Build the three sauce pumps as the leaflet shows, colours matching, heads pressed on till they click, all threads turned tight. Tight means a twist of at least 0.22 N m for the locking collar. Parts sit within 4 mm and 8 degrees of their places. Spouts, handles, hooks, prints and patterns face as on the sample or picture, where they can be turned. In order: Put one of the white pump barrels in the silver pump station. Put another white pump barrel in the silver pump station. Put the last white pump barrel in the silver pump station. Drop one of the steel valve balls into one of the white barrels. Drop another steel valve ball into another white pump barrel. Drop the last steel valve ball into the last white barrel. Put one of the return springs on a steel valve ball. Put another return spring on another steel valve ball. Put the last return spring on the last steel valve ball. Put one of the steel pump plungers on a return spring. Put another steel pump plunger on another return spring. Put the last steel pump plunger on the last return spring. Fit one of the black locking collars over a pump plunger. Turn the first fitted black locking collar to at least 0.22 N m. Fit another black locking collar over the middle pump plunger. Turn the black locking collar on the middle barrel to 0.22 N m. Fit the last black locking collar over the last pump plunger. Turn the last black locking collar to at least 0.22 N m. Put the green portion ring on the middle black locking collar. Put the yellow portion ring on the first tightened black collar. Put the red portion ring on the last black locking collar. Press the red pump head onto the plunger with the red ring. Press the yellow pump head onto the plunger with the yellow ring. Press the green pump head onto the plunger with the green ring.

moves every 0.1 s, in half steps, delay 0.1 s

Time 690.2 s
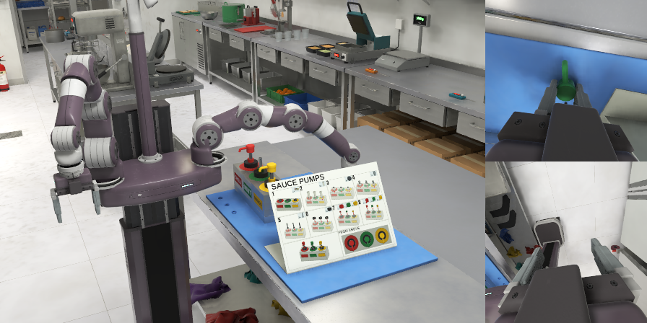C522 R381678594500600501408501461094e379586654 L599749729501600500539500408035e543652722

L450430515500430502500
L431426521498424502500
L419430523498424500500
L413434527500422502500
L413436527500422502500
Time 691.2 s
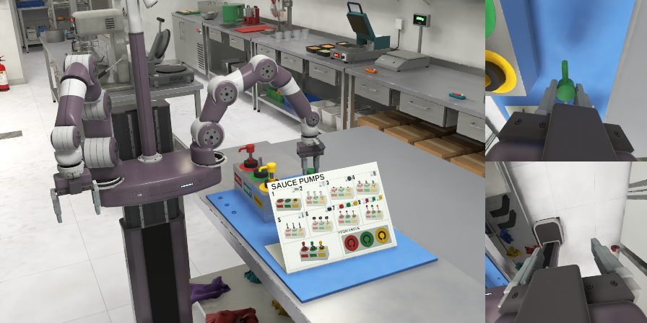C522 R381678594500600501408500461094e379586654 L560715741501600500597499523035e518607728

L410442528500424502500
L410444528500424504500
L410444528500422504500
L408448530500422502500
L406458532500422502500
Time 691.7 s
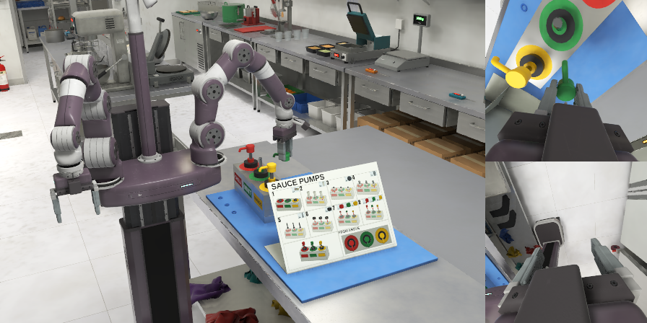C522 R380678594500600501408500461094e379586654 L536700749501600500557500582035e497593727

L408476534500422502500
L416494535500426502500
L436506529500438502500
L460510520502456502500
L481508510502476502500
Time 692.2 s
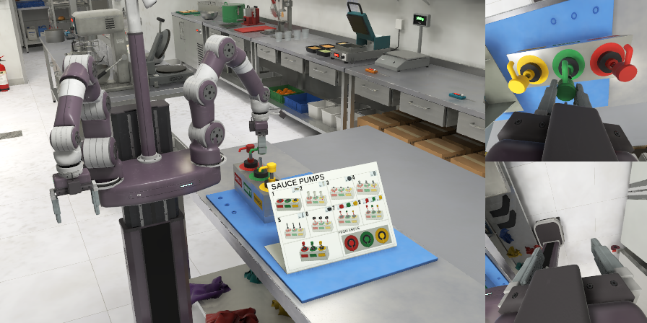C522 R380678594500600501408501461094e379586654 L515697758501600499496501600035e482588726

hold
L498500500
hold
hold
L500508498
L502518496
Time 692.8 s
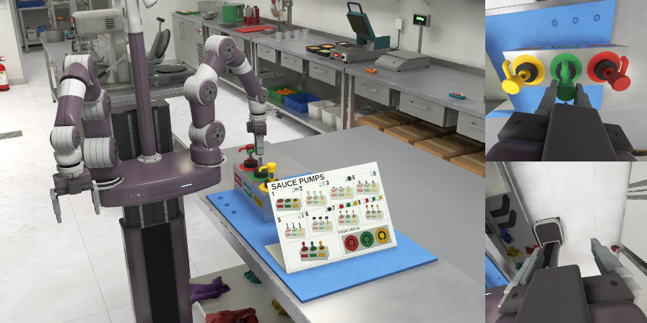C522 R380678594500600501408501461094e379586654 L514698758500600500489500599035e482588727

L502518498
L502514500
L500514500
L498512498
L498506498
